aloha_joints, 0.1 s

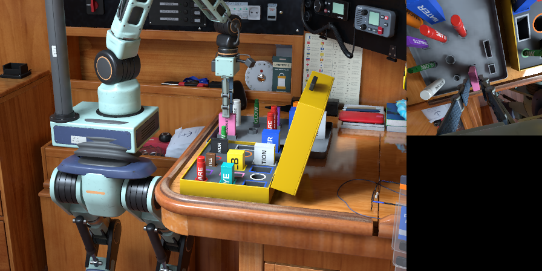R joints -63 -22 -115 129 -28 46 57, 211 -303 103, 0 0 -100, -100 0 0, 28. Torso joints 284. Base. Camera -1704 -760 720, 91 26 -34, 27 -96 -1
[-1.108, -0.378, -2.006, 2.247, -0.487, 0.794, 0.996, 0.20, 0.284, 0.000, 0.000, 0.000]

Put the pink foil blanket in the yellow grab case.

[-1.141, -0.400, -2.041, 2.259, -0.524, 0.766, 1.028, 0.20, 0.284, 0.000, 0.000, 0.000]
